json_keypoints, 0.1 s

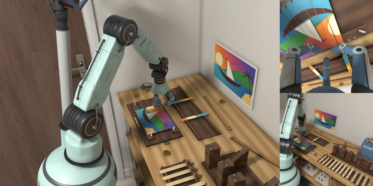R 366 251 834, 0 1 -100, 82 57 0, 30, tips 0 -23 133, 20 12 132, -20 12 133. Base. Camera -3 -901 1691, 19 82 -54, 95 -28 -10
{"arm": {"points": [366.4, 249.4, 953.9, 345.3, 236.3, 833.8, 386.6, 264.7, 833.9], "thumb": [0.0, -22.8, 132.5], "index": [20.0, 11.7, 132.4], "middle": [-20.0, 11.9, 132.5]}, "base": [0.0, 0.0, 0.000]}

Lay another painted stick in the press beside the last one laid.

{"arm": {"points": [391.7, 227.6, 952.9, 367.4, 222.8, 832.8, 416.6, 232.8, 832.9], "thumb": [0.0, -22.2, 132.4], "index": [20.0, 11.3, 132.1], "middle": [-20.7, 11.7, 132.6]}, "base": [0.1, 0.0, 0.000]}
